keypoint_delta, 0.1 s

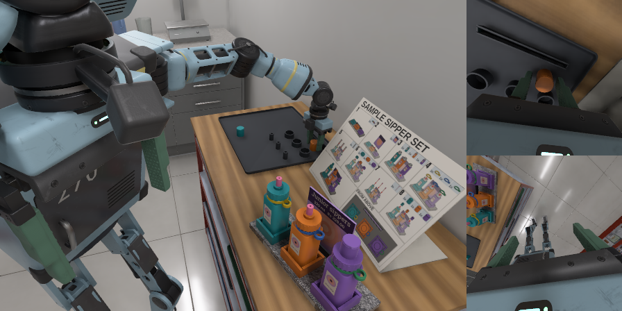R -113 200 193, 0 100 0, -48 0 -88, 110. L 300 630 969, 1 100 -1, 43 -1 -90, 48. Base. Camera 658, -1 57 82, 100 2 0

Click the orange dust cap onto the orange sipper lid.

R500500500 L500500500483500536517499464 B500500500
